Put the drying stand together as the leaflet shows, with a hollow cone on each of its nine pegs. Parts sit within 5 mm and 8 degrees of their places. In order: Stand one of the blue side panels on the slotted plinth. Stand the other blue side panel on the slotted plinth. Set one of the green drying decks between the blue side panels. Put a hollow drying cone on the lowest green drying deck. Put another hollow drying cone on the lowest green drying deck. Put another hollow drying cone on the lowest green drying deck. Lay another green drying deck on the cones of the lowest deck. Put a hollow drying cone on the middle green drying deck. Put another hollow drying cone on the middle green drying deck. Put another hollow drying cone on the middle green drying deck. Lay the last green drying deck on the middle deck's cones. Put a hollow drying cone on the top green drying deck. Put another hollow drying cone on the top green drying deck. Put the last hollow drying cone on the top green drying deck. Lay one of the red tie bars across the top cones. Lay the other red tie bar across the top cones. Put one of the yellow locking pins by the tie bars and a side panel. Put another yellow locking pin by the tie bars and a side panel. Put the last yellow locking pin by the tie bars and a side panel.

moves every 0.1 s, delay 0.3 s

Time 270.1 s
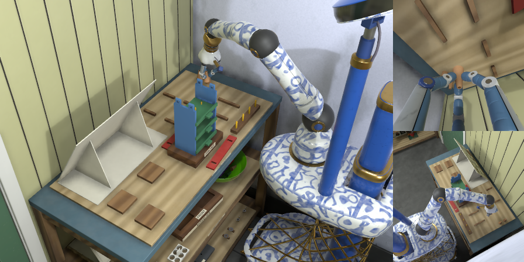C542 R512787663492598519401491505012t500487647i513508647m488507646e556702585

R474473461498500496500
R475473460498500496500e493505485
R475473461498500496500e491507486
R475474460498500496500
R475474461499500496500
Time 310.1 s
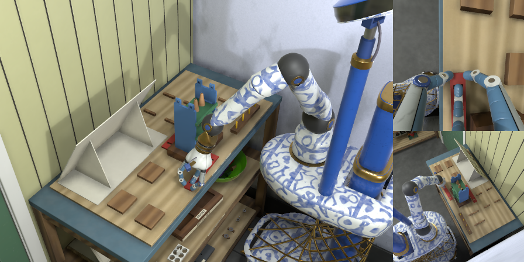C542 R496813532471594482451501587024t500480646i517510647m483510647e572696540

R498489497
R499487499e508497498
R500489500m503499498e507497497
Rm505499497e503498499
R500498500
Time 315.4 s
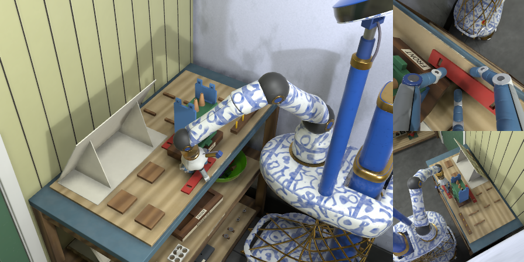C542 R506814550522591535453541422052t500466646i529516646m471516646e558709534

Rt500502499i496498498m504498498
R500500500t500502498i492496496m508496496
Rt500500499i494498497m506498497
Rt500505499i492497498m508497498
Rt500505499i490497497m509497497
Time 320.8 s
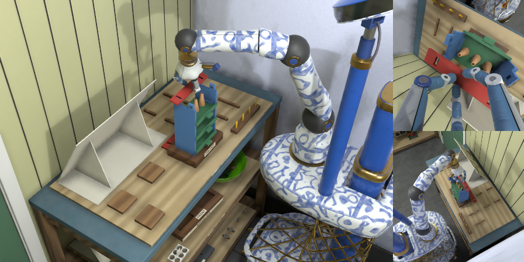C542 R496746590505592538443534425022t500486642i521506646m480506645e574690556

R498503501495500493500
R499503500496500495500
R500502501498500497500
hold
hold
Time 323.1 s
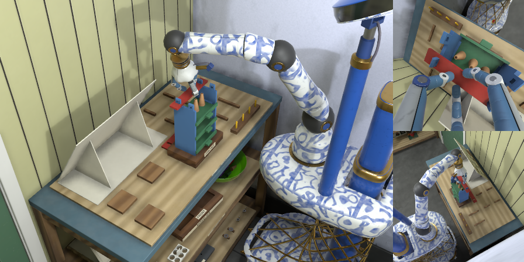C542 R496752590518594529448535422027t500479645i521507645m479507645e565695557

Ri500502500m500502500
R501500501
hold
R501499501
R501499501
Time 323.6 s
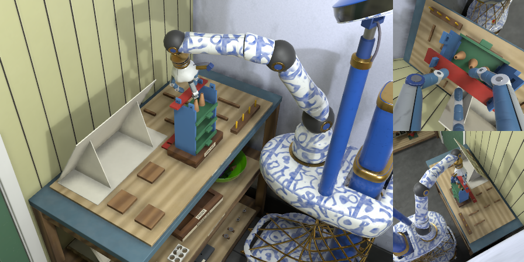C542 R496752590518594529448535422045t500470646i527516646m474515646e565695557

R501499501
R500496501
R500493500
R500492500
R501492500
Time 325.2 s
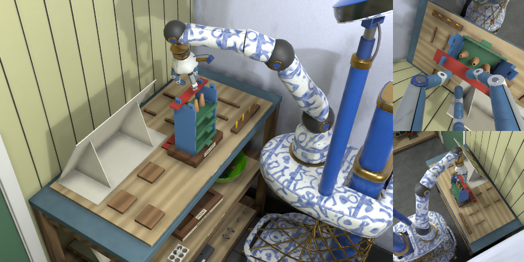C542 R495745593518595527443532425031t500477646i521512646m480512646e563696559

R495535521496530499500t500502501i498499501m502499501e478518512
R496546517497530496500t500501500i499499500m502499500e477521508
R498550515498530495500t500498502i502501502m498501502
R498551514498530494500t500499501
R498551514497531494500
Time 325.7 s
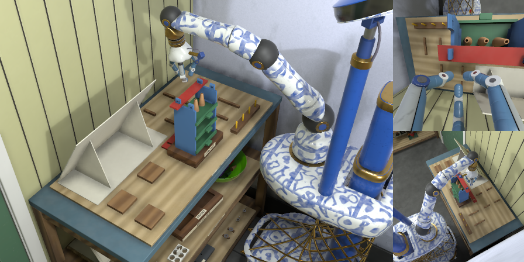C542 R491751607519598507411520458020t500481645i515509645m485509645e553703570

R498551515497530494500
R499551515497530494500
R499550513497530494500
R498545510497530495500
R500537505497530496500
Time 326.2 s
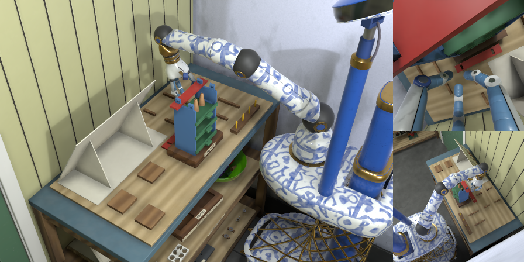C542 R490777614529595489405530509024t500480647i517510647m483510647e541716577

R501530500497531498500e496509506
R502525496496531499500e499502501
R502522494496529499500
R502518496497524499500
R502512497498518500500
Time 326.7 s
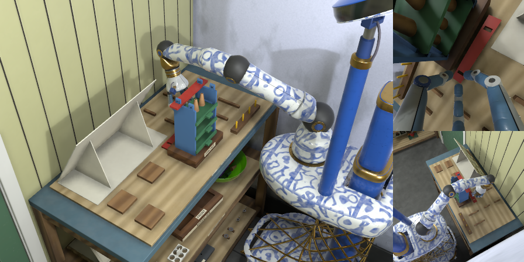C542 R490799617526591468427540555024t500480647i517510647m483510647e535728586

R501506498499510500500
hold
R500500500
hold
hold
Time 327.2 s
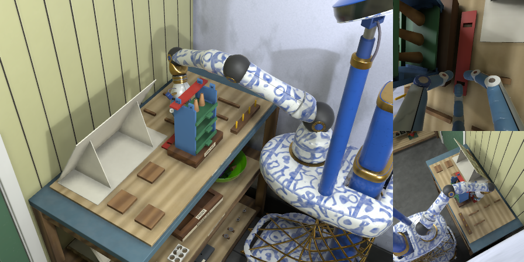C542 R491808615513589456454545577024t500480647i517510647m483510647e536727586

R501505500
R501510500500500501500
R501513500
R501512500
R500509500
R500505501
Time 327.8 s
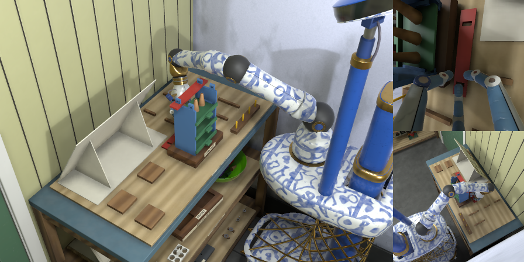C542 R491810615513589456453544577024t500480647i517510647m483510647e536727586

R502504504m498503501
R504503509m497504502
R506502514m495506503
R507501516
R508501516m494506503
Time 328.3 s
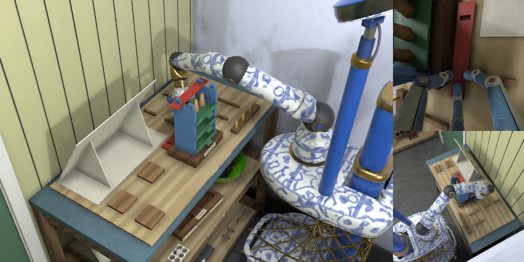C542 R491813616512589456453544577021t500480647i518510647m486506645e535729587

R508501517
R508501518m493507504e500506509
R508501518m493508504
R508501517m492508504
R508502517m492508504
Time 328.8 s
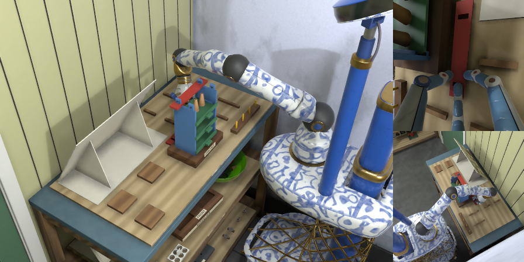C542 R495813624512589456453544577022t500480647i518510647m486507645e536730592

R508502518m491509504
R508502517
R507501514m490510504
R505499510
R503494506m490510504
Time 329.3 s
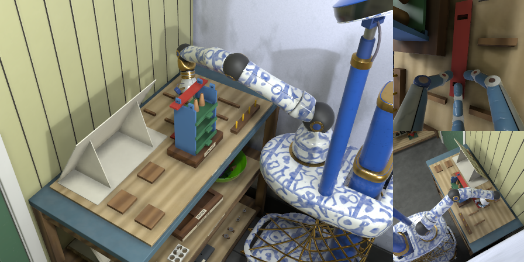C542 R499813632512589456453544577022t500480647i517510647m485508646e537732598

R501489503m491509503
R500487501
R500489500m502498499
R501494500m506493498
Rm507493498
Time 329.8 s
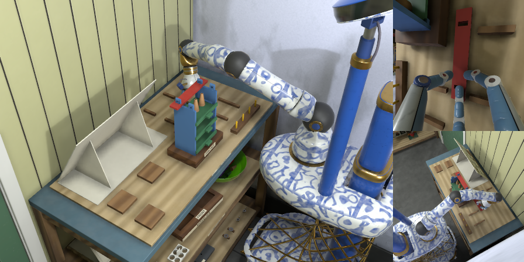C542 R500810636512589456453544577031t500480647i517510647m476517649e538731600

Rm505495498
hold
hold
R499499497500505499500t500495500i504502500m496502500
R498499495500512499500t500490500i509505500m491505500
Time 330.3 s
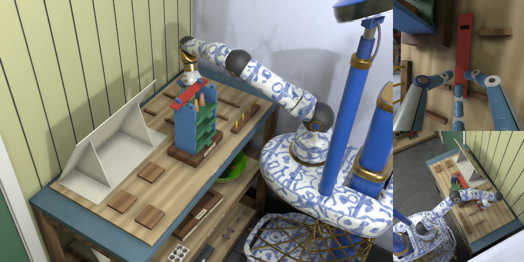C542 R501808636512589456453544577025t500480647i517510647m482511647e538730599

R497498491501520498500t500487500i512507500m488507500
R496497489501526497500e501487484
R495497488501529497500e501486481
R495497488501529497500
R496497487501529497500
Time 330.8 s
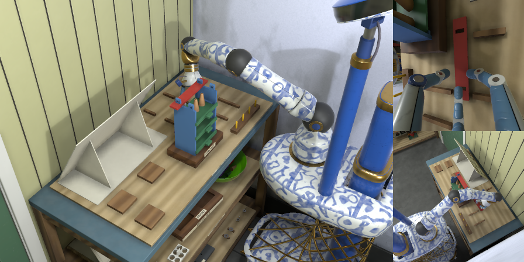C542 R500808634507589455466544583042t500470647i525514647m475514647e539728597

R496497487501529497500
R495497487501529497500
R495497488501527497500e504488477
R497498490501523497500e503491479
R498498492501517498500e502493485
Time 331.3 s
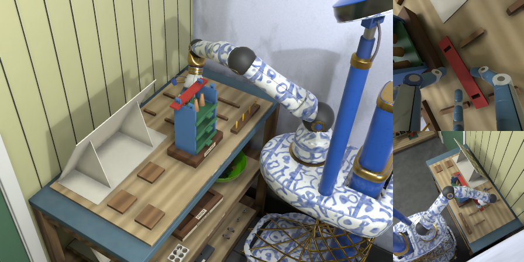C542 R496806627487590459520543588053t500466647i530517647m470517647e541718585

R499499496500509499500
hold
hold
hold
hold
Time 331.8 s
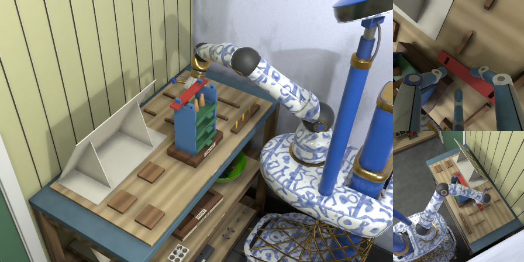C542 R495806623479591465548541578053t500466647i530517647m470517647e542715579

R500504500
R500510500500499500500
R500514500
R500516500
R500513500
R500507500
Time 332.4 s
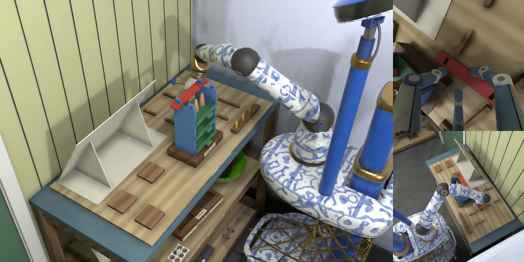C542 R495808623479591465547541578053t500466647i530517647m470517647e542716579

R500502500
R500501500
hold
hold
R500501500t500504500i497498500m503498500
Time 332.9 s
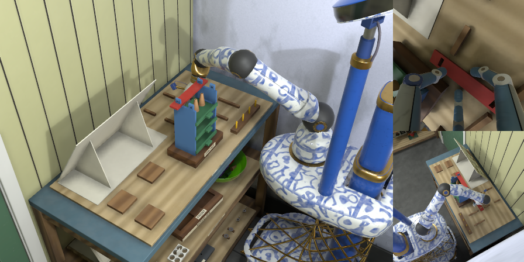C542 R495813623479591465547541578053t500466647i530517647m470517647e540718580

R500503500t500510500i492495500m507496500
R500503500t500513500i489494500m511494500
R500502501t500503500i495497500m505497500
Rt500504498i494497498m506497498
Rt500506496i490495495m510495495
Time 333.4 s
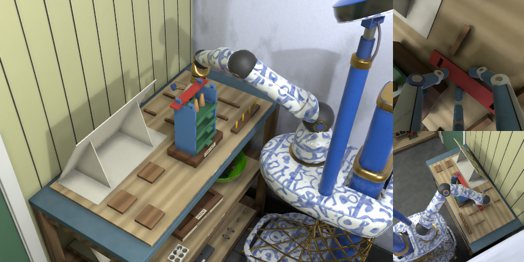C542 R495814623479591465547541578038t500475647i524514647m476514647e540719580

Rt500511495i486493493m514493493
Rt500507498i488495495m512495495
hold
Rt500501500i488497496m512497496
Rt500501499i487497495
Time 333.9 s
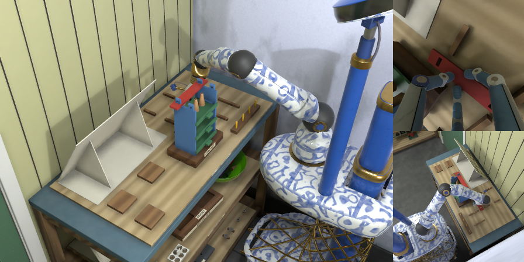C542 R495814624479591465547541578025t500484643i521508645m479508645e540719581

hold
Rt500501500
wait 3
R500496499t500497501i491499497m509500497
R500491499t500499500i489498496m511498496
R500484500i488498495m512498495
R500478500t500501499
R499468498501499500500e509487492
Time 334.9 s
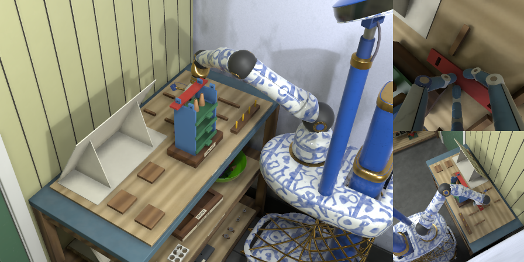C542 R495814623479591465547541578022t500486643i520507645m479507645e540719580

R498458495501500501500t500501500e512484489
R497450494e516480489
R497446494500500501500e517480491
R497446494500500501500
R496445492500500501500
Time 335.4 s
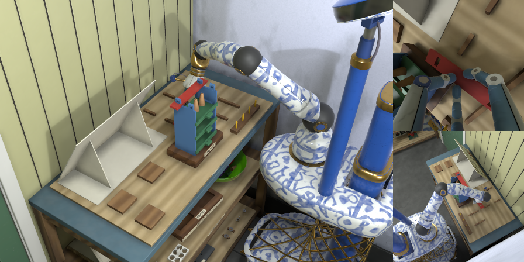C542 R494800623479592466547540579022t500486642i520507645m479507645e544713577

R497445493501500501500
R497444493
R497445493500500501500e512490498
R497445493500500502500e510493500
R498449490e510493500
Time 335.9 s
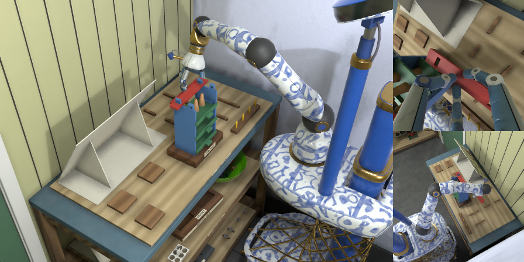C542 R492772619476592468546540579022t500487642i520507645m479507645e554702573

R500453486501500502500e513491497
R508468474501501503500e525482483
R517483461502501504500
R524492453502501504500
R526496452502501504500
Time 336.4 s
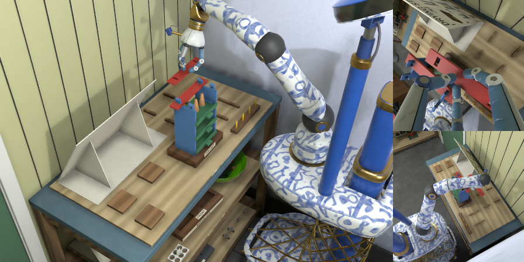C542 R491744614474592469545540580022t500487642i520507645m479507645e560697572

R526499454502501503500e583476520
R524500456502500503500e584486554
R519502463501500503500e563497557
R513504474501500503500e537503536
R507508483501500501500e517502516
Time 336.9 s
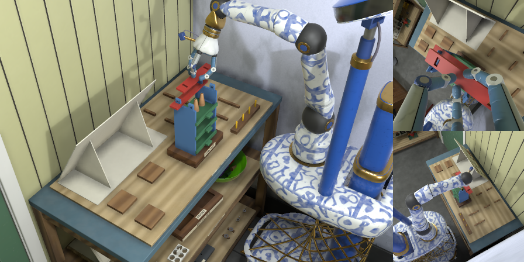C542 R503740589466591474544540580022t500487642i520507645m479507645e602682574

R503508494
R501505499
R500502500
R500500500
hold
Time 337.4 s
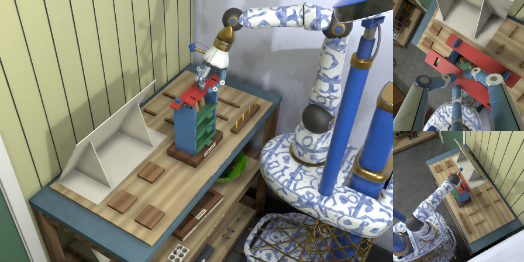C542 R508743580463590476543539581022t500487642i520507645m479507645e611683583

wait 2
R500501500501500499500
R499503500502501499500
R498505499502501498500
R498506499503501497500
R497505499
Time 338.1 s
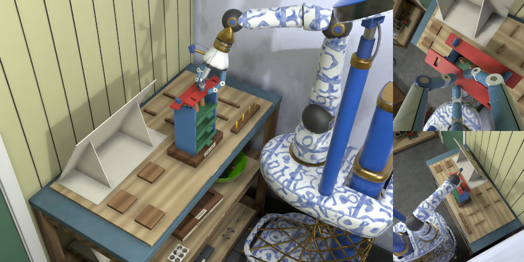C542 R508744580464590476543539581022t500487642i520507645m479507645e611683583

R498504500502501498500
R498502501
R497501502500500499500
R497501502498500497500
R498501502497500495500i488498495
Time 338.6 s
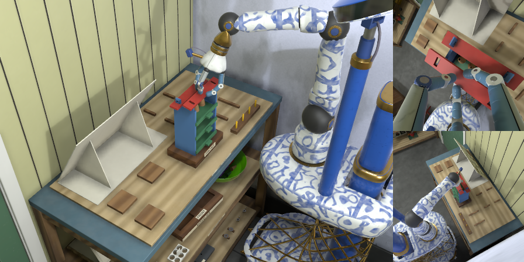C542 R507746580467592480546534582022t500487642i520507645m479507645e608682580

R498503501496500493500
R498503501495500493500m513498495
R498503501495500493500
R499503501496500495500
R499502501498500497500
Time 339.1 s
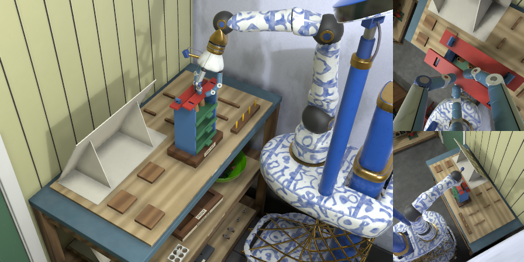C542 R506747580475594476549534580022t500487642i520507645m479507645e598682570

hold
hold
hold
R500502500
R500504500
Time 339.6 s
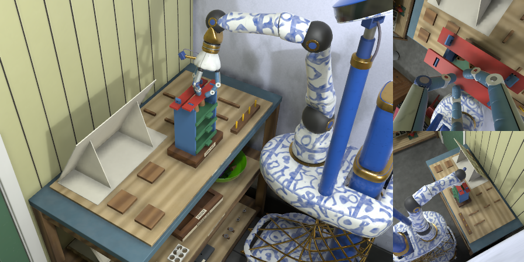C542 R505748580481594472551534579022t500487642i520507645m479507645e592684565

R500506500
R501508500
R500507500
R500505500
hold
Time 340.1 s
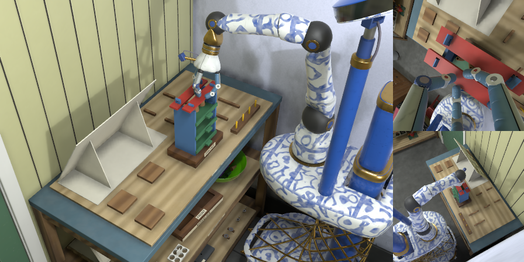C542 R505750580481594472551534579022t500487642i520507645m479507645e592684565

hold
hold
Rt500498500i490498496m511498496
R500500500t500492502i496502499m504501499
Rt500486504i503506501m497505501
Rt500486504i506507502m495507502
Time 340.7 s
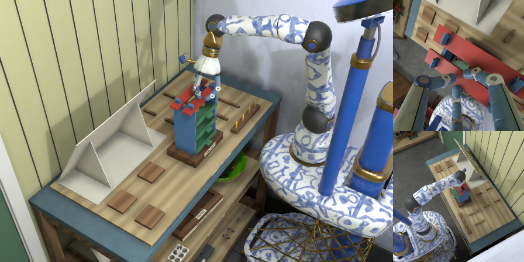C542 R505752580481594472551534579022t500486643i520507645m479507645e592684565

Rt500491502i506508502m494508502
Ri505506501m495507501
Ri502502500m498502500
Rm500500499
Ri499499500m501499500
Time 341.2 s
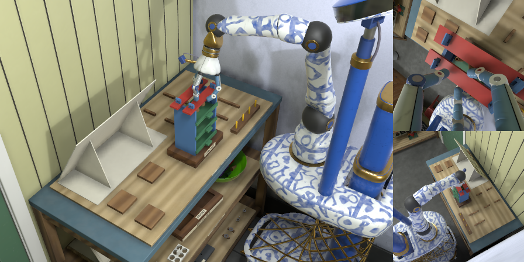C542 R505752580481594472551534579043t500471647i525514647m474514647e592684565

R499500499
hold
R499499499
R500497499
R500495499
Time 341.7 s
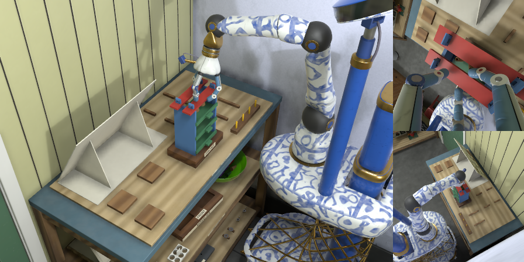C542 R505752580481594472551534579044t500470647i526515647m474515647e592684565

R500493500
R500491500
R500492500
hold
R500499500
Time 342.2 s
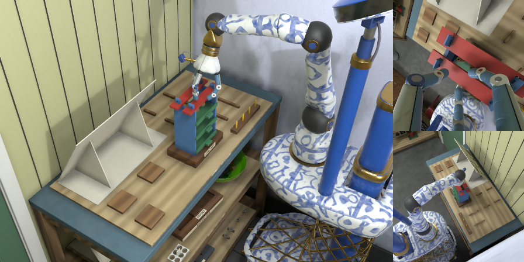C542 R505749580480594472551534579044t500470647i526515647m474515647e592684565

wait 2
R501494500t500506500i495497500m505497500
R505488500500499500500t500511500i490494500m510494500
R519489501501496500500i492495500m508495500
R534495503502493500500t500504499i494497498m506496498
R546501504503491500500t500502500i498499500m502499500e554501556
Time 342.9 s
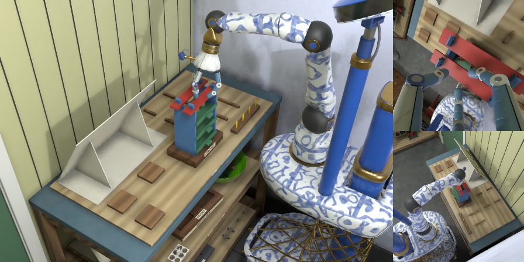C542 R505747580481594472551534579038t500474647i523514647m476514647e593683566

R549505506504490499500t500502499i497499499m503498499e553508555
R544512512505488499500t500506498i493496497m507496497e541510541
R536518520505487499500t500500501i500499500m501500500e529509526
R528525528505486499500t500503499i496498498m504498498e517507517
R524530535505485498500t500499501i502501502m498501502e510506513
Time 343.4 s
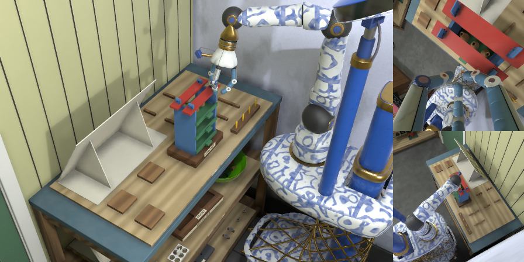C542 R523746581484595473541531586022t500481646i516509646m484510646e613684586

R521531537506485498500t500502499i498499499m502499499e507505512
R520531537506485499500t500499501i502501502m498501502e506506512
R521531536506485499500e507506513
R520531536506486499500e506506513
R520531536506486499500e506507514
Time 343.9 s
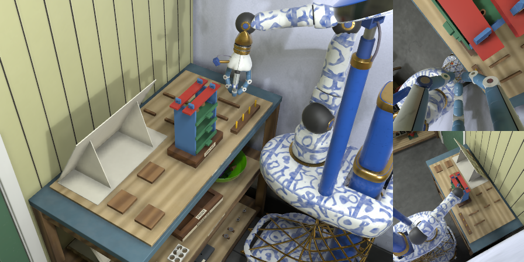C542 R538759596491597478518523596015t500484646i513508645m487508646e623688596

R520531537506486500500e507508514
R521530537506485500500e507509515
R521531537507485499500e507510516
R520531537507486499500
R520531537506486500500
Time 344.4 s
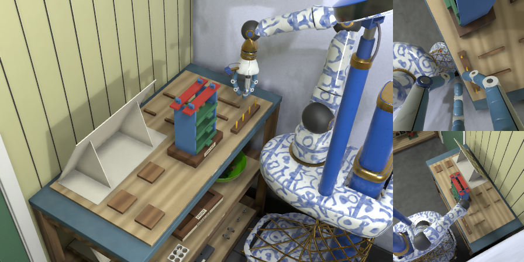C542 R549776615496599485492514599018t500483646i515508647m485509647e627692604

R520530537506485500500
R520529535506486499500e509514517
R516525529506489499500
R512518522505492500500
R506509512503495500500
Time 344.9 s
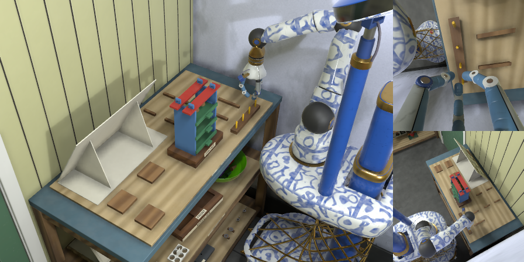C542 R559792634499600493466506594018t500483646i515508647m485509647e631698614

hold
hold
hold
hold
R500503500
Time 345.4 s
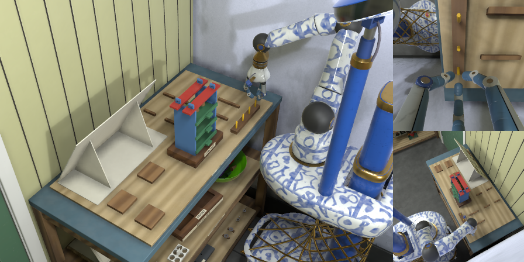C542 R564800644500600499454501589018t500483646i515508647m485509647e633703619

R500506500
R500511500
R500513500
R500512500501501500500
R500508500
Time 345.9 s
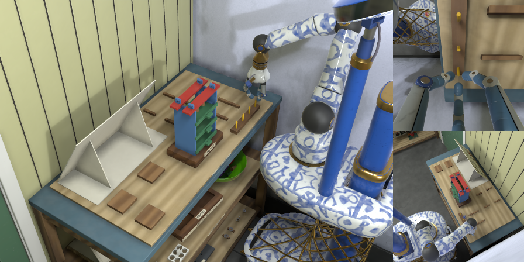C542 R565801644500600499454501589018t500483646i515508647m485509647e633703619

R500504500
hold
R500500500
hold
hold
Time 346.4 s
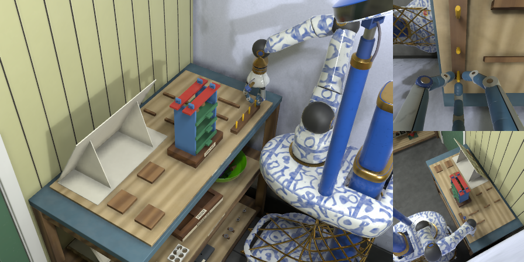C542 R565806644500600500455500589018t500483646i515508647m485509647e632704621

Re489488490
R500500499e475476478
Re468472472
Re468477474
R500500501e469482476
Re470486478
